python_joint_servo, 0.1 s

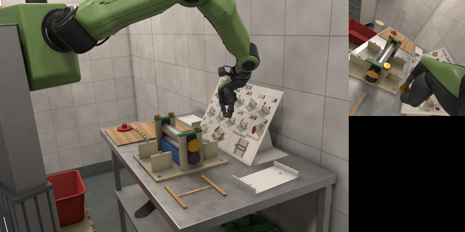R joints -49 121 88 39 73, 459 -395 228, -2 1 -100, 51 86 0, 10, tips 15 29 124, 15 63 125, 6 46 62, -10 43 56. Torso joints 848. Base. Camera -405 -982 533, 69 67 -28, 68 -73 -6
arm.servo_j([-0.849, 2.105, 1.544, 0.682, 1.277])
arm.gripper.move(0.010)
arm.move_thumb(0.015, 0.029, 0.124)
arm.move_index(0.015, 0.063, 0.125)
arm.move_middle(0.006, 0.046, 0.062)
arm.move_ring(-0.010, 0.043, 0.056)
torso.move(0.848)
base.move(0.000, 0.000, 0.000)

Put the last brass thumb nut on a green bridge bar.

arm.servo_j([-0.856, 2.138, 1.678, 0.639, 1.175])
arm.gripper.move(0.000)
arm.move_thumb(0.016, 0.041, 0.120)
arm.move_index(0.017, 0.049, 0.121)
